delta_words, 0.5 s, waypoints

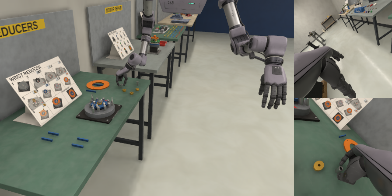R -178 660 1495, 0 100 0, -100 0 -8, 11, tips 15 28 124, 22 65 126, 5 44 74, -11 40 66, -27 37 60. L 488 392 776, 0 100 0, 25 0 97, 96, tips 15 12 123, 26 -105 124, 5 -106 125, -16 -106 122, -40 -102 103. Base. Camera 692, 1 46 89, 100 -3 0

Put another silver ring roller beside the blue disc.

R right 0 close 10t500506500i499492500m500500500r500500500l500500500 L right 0 B500500500
